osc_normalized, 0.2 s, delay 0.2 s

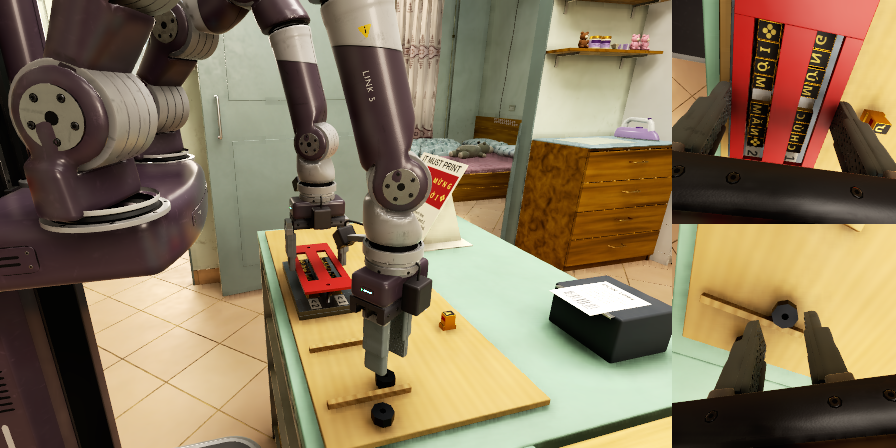R 371 -287 64, -1 0 -100, 83 55 -1, 36. L 343 -3 72, -1 1 -100, 100 0 -1, 87. Base. Camera 204 -662 375, 25 91 -32, 97 -26 0

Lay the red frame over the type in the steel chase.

[0.000, 0.000, 0.000, 0.000, 0.000, 0.000, 0.23, -0.001, 0.000, -0.027, -0.015, -0.005, -0.002, -0.65, 0.000, 0.000, 0.000]
